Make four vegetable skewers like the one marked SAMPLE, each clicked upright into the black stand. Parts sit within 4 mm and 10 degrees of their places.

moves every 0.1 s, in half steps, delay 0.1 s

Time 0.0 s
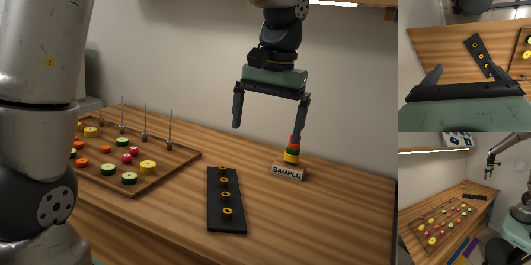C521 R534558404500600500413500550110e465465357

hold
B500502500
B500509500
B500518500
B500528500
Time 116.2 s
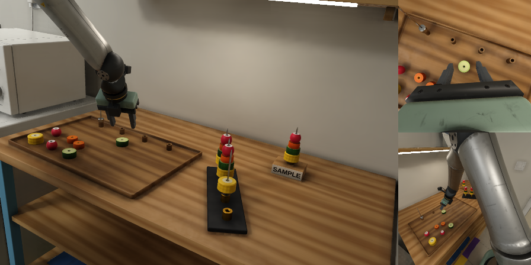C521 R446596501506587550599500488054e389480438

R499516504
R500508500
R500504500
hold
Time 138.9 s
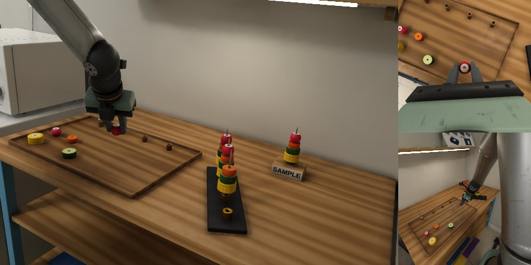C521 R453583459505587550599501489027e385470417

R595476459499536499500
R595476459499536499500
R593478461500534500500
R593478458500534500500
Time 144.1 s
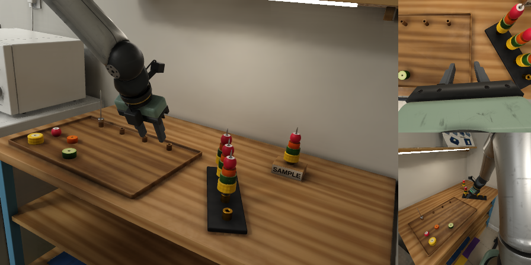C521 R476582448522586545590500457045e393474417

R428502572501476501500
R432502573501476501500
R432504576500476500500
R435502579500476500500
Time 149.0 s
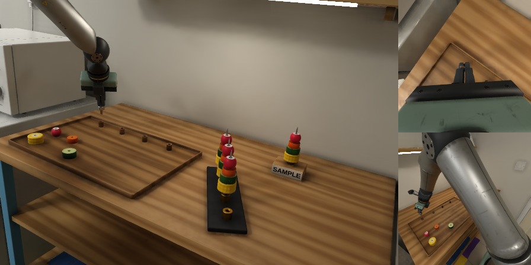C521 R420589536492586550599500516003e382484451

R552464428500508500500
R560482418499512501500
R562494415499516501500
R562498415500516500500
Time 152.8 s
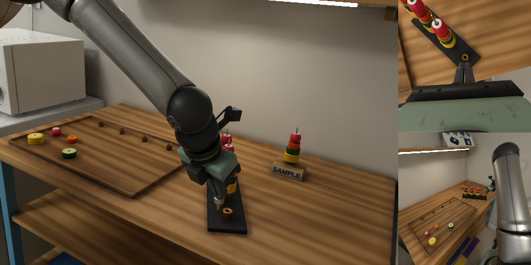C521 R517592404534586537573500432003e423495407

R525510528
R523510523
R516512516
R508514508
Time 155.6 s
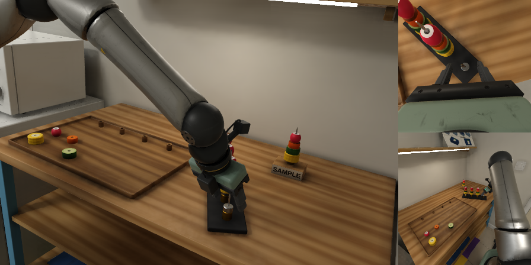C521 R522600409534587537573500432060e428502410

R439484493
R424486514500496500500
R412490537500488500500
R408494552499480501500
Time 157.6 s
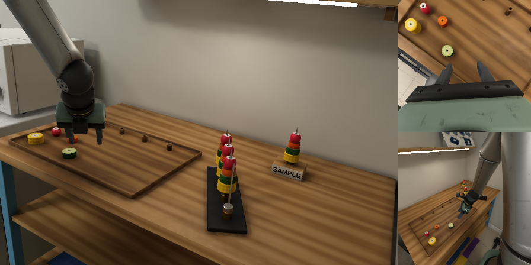C521 R427594463491587549598500519060e385470415

R411498561500472500500
R411498558501474501500
R411496558501476501500
R411496558500480500500
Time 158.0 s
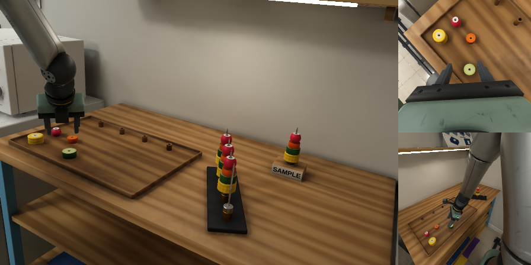C521 R407594476481587546592500538060e378468417

R411496561500484500500
R415500556500490500500
R424506551
R441514539
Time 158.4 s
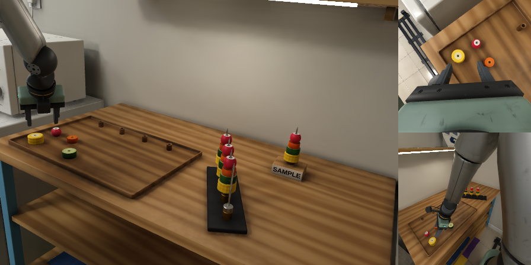C521 R387594489477587544588500548060e373468421

R463524525
R482528513
R493522504
R499512501
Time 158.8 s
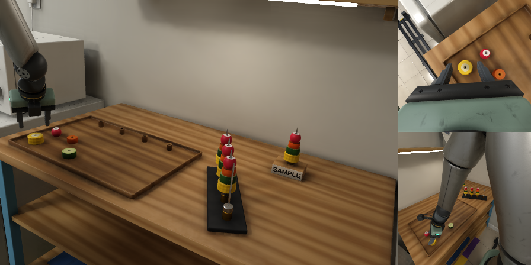C521 R380599494477587544588500548060e374470426

hold
hold
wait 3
R501500499
hold
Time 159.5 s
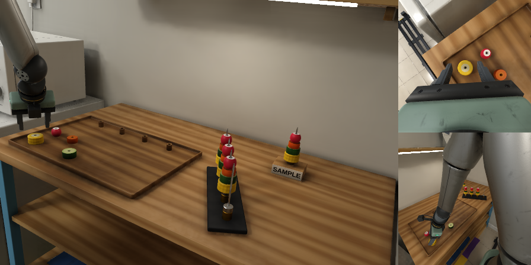C521 R380600494477587544588500548060e375470427

hold
hold
R500520500
R500538500
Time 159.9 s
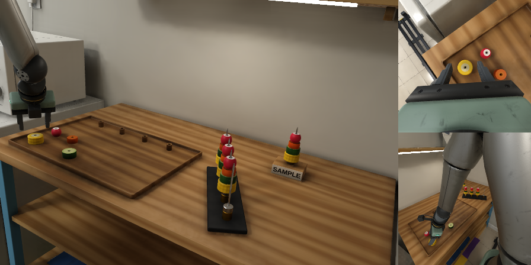C521 R380600494477587544588499548060e375470427

R503544500
R500538500
R500524500
R500512500500500500460
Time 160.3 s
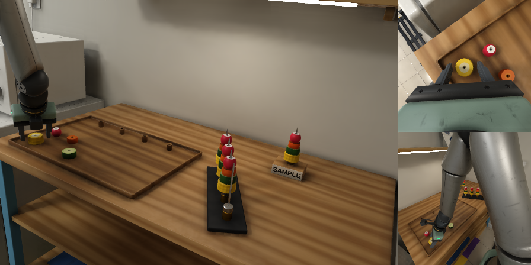C521 R380609494476587544588500548060e382475433

R499506499500500500460
R500504500500500500460
R500504500500500500490
R500504500500500500490
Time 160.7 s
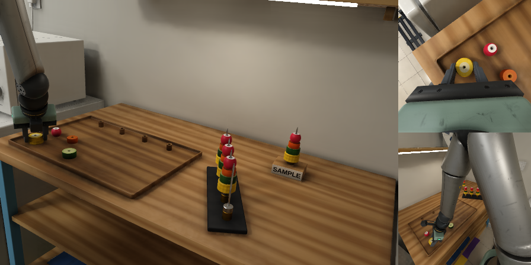C521 R380610494476587544588500548040e384476434

R500504500500500500490
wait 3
R500488500
R504470499
R517452492
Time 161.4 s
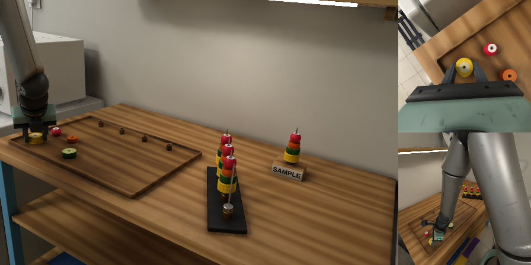C521 R380609494476587544588500548040e383475434

R533442482499502501500
R555446468499506501500
R574458455500512500500
R586468451500518500500
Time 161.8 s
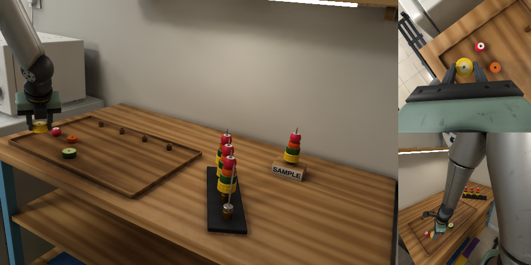C521 R386599491477587544588500547040e376469424

R589476448500522500500
R592480448500524500500
R592482448500526500500
R592482448499528499500
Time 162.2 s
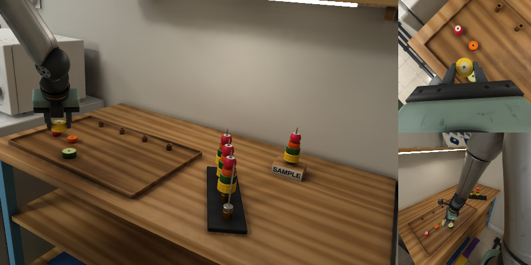C521 R405592479483586547594500533040e376467417

R591482446499530499500
R591480446500530500500
R591480449500530500500
R592482448500532500500
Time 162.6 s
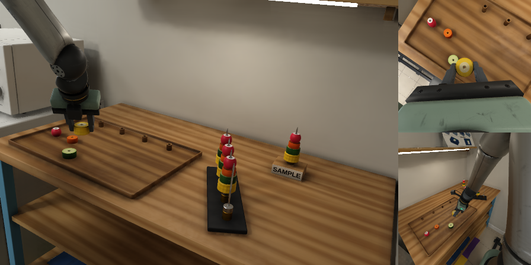C521 R425588468494587550599500512040e377467413

R592482448500532500500
R591480446499532499500
R589480448499532499500
R591480446500532500500
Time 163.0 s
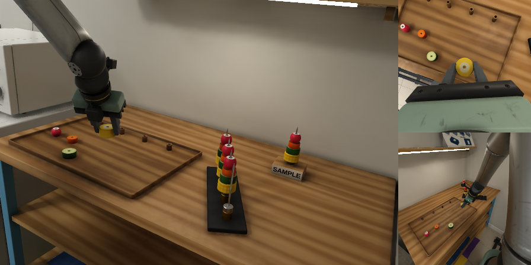C521 R448583454507587549599500485040e381468411

R592482448500532500500
R592482448499530499500
R591480446500530497500
R591480446501530499500
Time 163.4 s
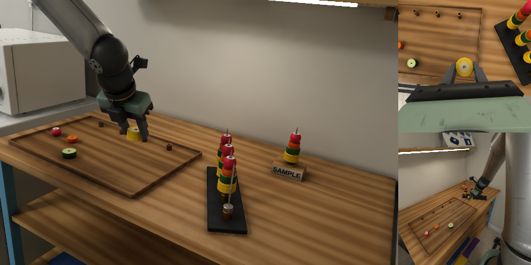C521 R468579443519587546592501462040e387470412

R591482446500528500500
R591484446499526499500
R591484446499524499500
R591486446500522500500
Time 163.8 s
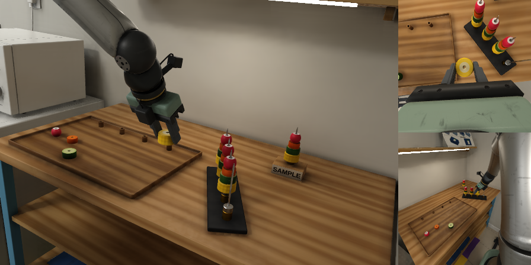C521 R488575431528587541582500443040e396475412

R592490448501520499500
R592494445500512497500
R588496446
R575500456
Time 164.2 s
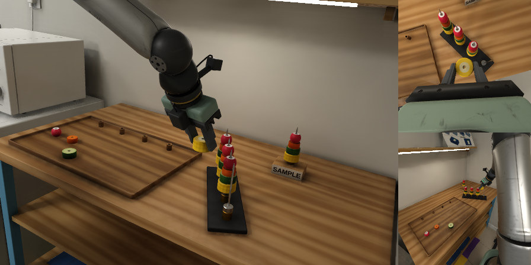C521 R506572420533587537574500433040e409483412

R557502466
R538500479
R521500487
R508502494
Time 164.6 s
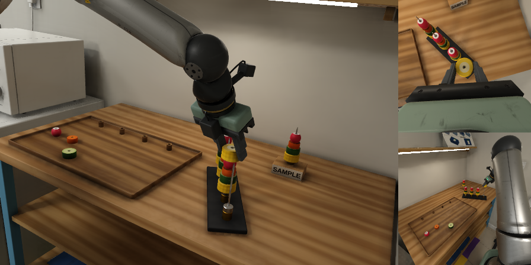C521 R522572411534587537574500432040e419491409

hold
hold
hold
R500504500
R499512499
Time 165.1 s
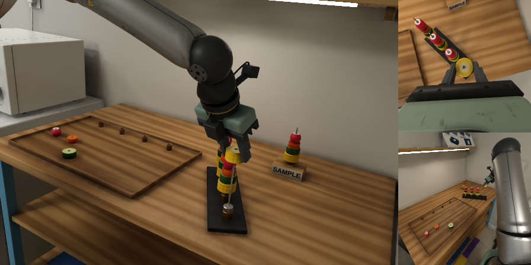C521 R523573410534587537573500432040e420492409

R499520499
R500528500
R500540500
R500550500
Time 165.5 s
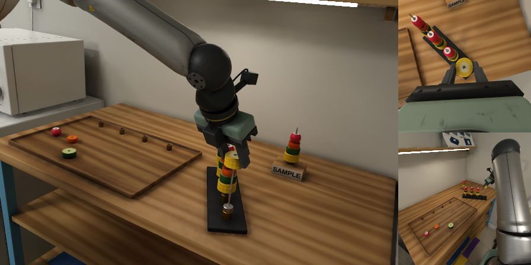C521 R523577410534587537573500432040e421493409

R500558500
R500560500
R500562500
R500558500
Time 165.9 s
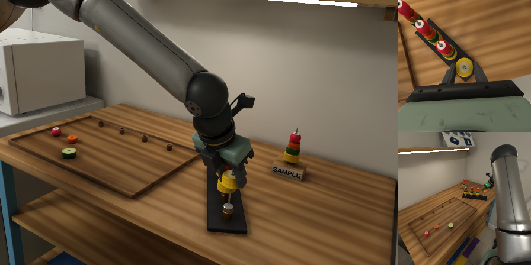C521 R523589410534587537573500432040e425497408

R500548500
R500532500
R500520500
R500510500
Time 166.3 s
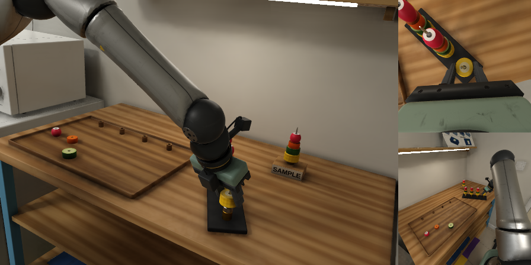C521 R523600410534587537574500432040e428501408

hold
hold
R500502500501500501515
hold
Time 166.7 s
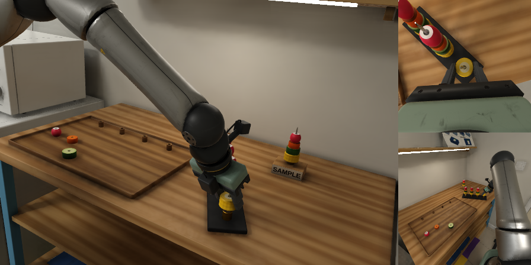C521 R523601410534587537573500432040e429502408

hold
hold
R494496494
R483490483
R465484476
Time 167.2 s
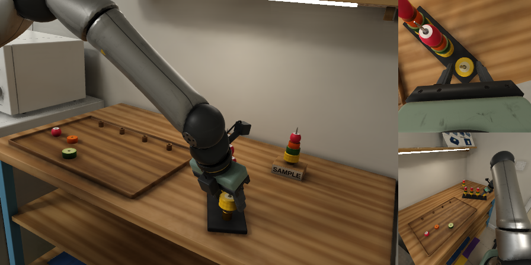C521 R522601409534587537573500432055e429502407

R445478476
R428476493500496500500
R415478520500488500500
R415484545499480501500
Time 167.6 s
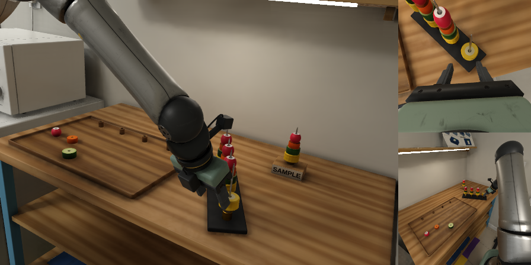C521 R513597405534586537574500432055e421492405

R422488561499478501500
R426492571499476501500
R428494575500476500500
R428496572501474501500
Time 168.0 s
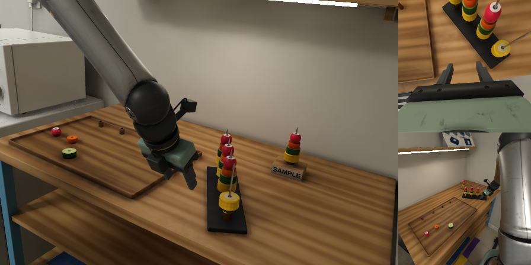C521 R493593418528587542584500445055e410483407

R426494571501472501500
R428494569500472500500
R425494569499472501500
R422496566499472501500
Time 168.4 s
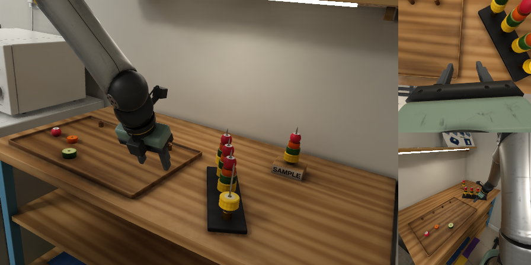C521 R477592433519586547593499463055e402477410

R421494562501472501500
R418494559501470501500
R415494556500470500500
R415494554500472500500
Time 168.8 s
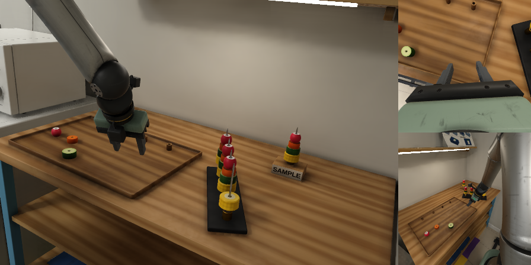C521 R459591448508587550599500485055e394473412

R414494552501474501500
R412494551500476503500
R411494547499476501500
R411496547500478500500
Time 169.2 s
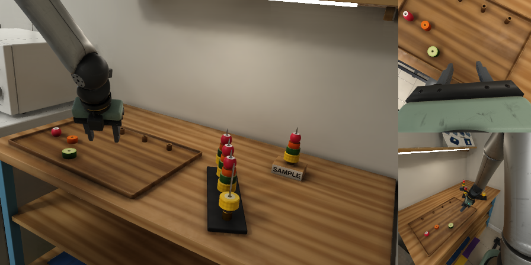C521 R440590459497587550600500505055e385470413

R411500549500480500500
R416510547500486500500
R428524541
R449536531
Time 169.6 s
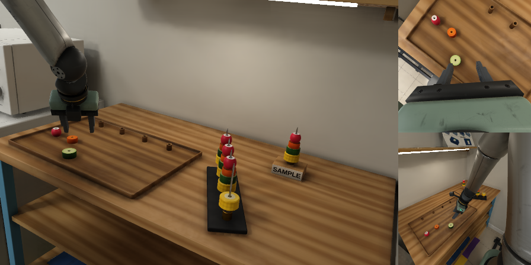C521 R421590470491587549598500519055e378467414

R472542517
R487536507
R496522501
R500512500
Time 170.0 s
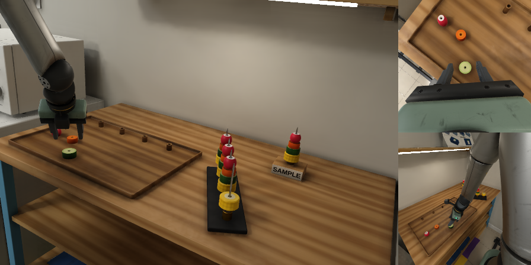C521 R413598474491587549598500519055e382469418

R500506500
hold
R500500500
hold
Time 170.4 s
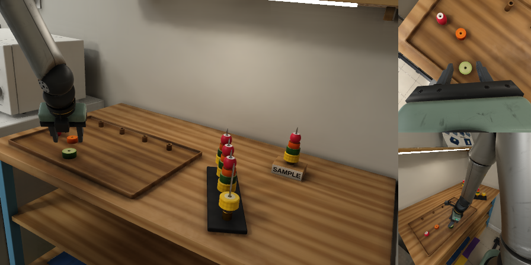C521 R413600474490587549598500519055e383470419

hold
R500518500
R500538500
R500544500e545522511
R500536500
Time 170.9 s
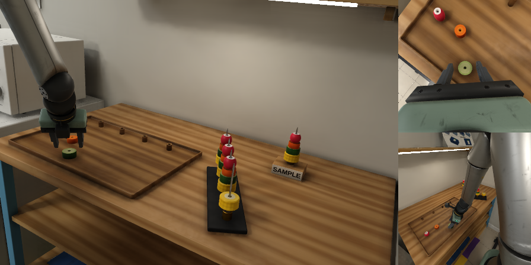C521 R413605475490587549598500520055e387472421

R501524499
R500514500500500500460
R500506500500500500460
R500504500500500500460
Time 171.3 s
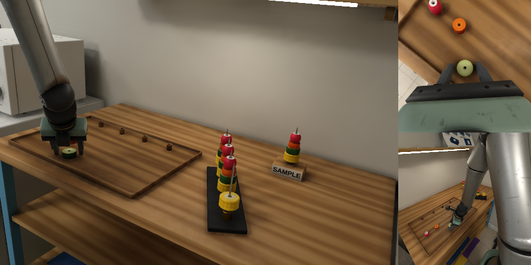C521 R413610474490587549598500519055e393475422

hold
hold
hold
R500500500500500500460
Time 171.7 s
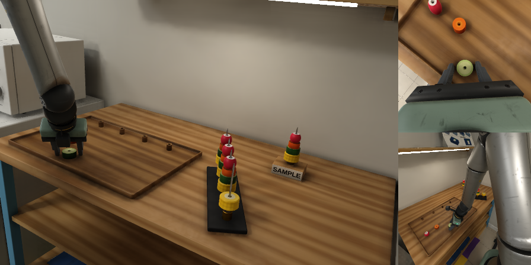C521 R413610474490587549598500520038e394476422

R500500500500500500490
R500500500500500500490
R500500500500500500490
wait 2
R501484499
R503466497
R514450492
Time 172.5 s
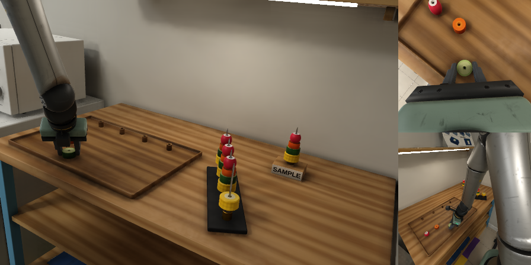C521 R413609474490587549598500520036e392475422

R531442483
R554444469501508501500
R574452458500518500500
R585462452500522500500
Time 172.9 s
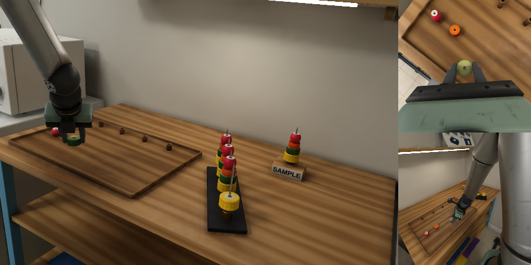C521 R418599471491587549598500519036e384470416

R588470449500524500500
R589476448500526500500
R591476449500526500500
R589474451500528500500
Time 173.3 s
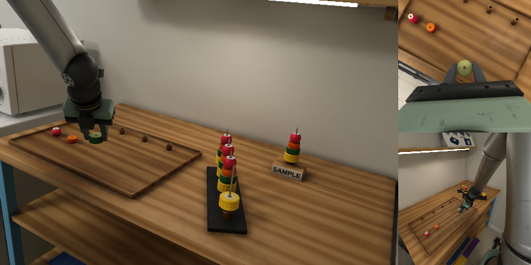C521 R437591460499586550600500501036e384469412

R588474449500530500500
R589476448499530499500
R591476449499530499500
R589474451500530500500
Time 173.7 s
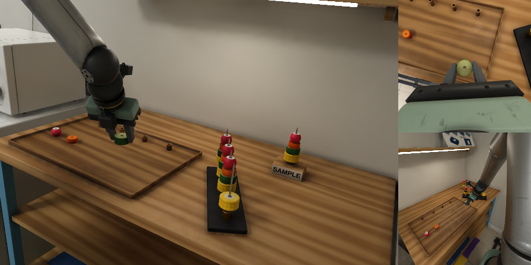C521 R456585449510586549598501480036e388470410

R589474448500530500500
R589476448499530499500
R589476448499530499500
R589478448501528499500
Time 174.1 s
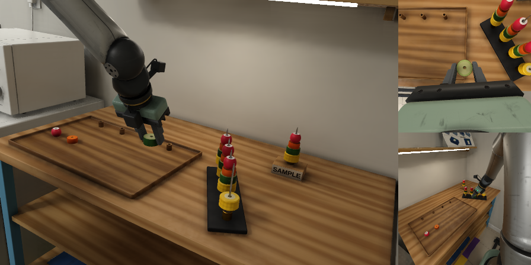C521 R479579436522587545589501455036e394473410

R589480448501526499500
R591482446500524500500
R589486448499522499500
R591490446500516497500
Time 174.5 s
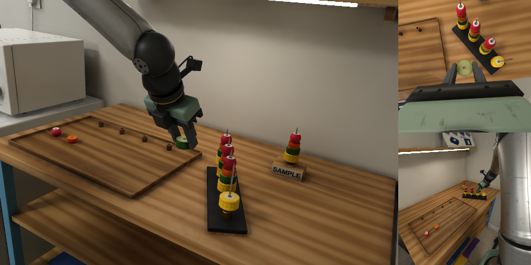C521 R499574424530587540579501438036e403478411

R588492449501508499500
R576498455500504500500
R558502468
R537502480
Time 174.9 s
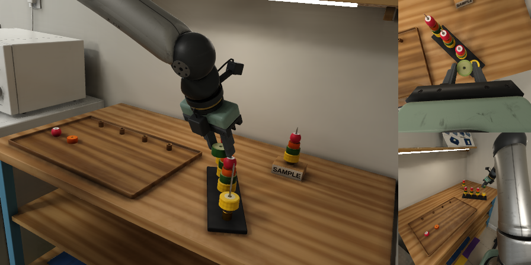C521 R518573413533587537573501432036e416488409

R521502487
R508500494
hold
hold
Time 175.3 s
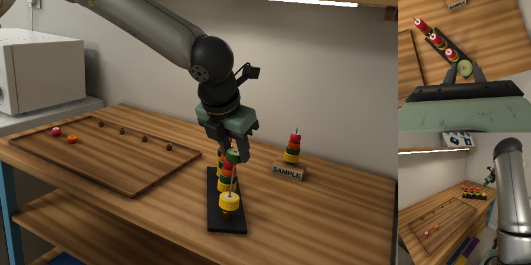C521 R523573410534587537573500432036e420492408

hold
R501506501
R501512501
R500520500
R500528500
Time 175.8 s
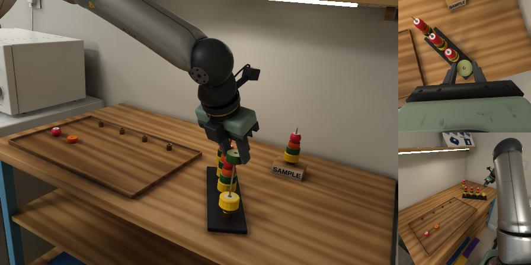C521 R523574410534587537573500432036e421492408

R500534500
R500540500
R500542500
R500542500
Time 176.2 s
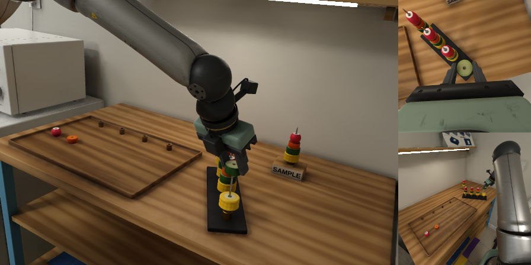C521 R523580410534587537573500432036e423494407

R500540500
R500540500
R500534500
R500530500
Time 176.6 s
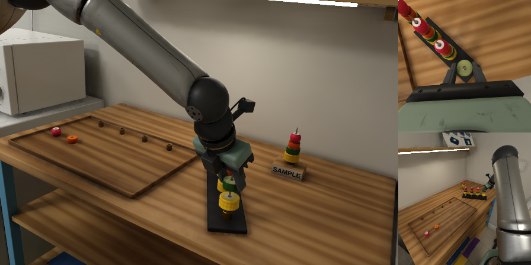C521 R523590410534587537573500432036e425498407

R500520500
R500510500
hold
hold
